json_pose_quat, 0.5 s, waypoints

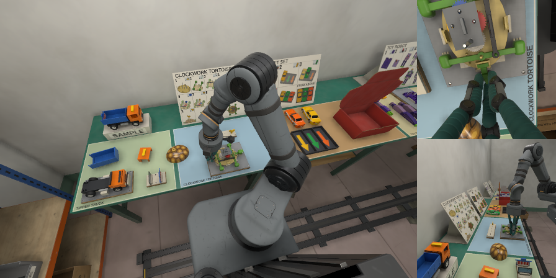R 393 51 46, 0 0 -100, -85 -53 0, 9. Base. Head -13 54. Camera 11 152 767, 57 -14 -81, -23 -97 0
{"arm": {"position": [0.393, 0.051, 0.046], "rotation": [0.001, -0.875, 0.484, -0.002], "gripper": 0.009}, "base": [0.000, 0.000, 0.000], "head": [-0.235, 0.950]}

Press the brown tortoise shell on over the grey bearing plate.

{"arm": {"gripper": 0.034}}
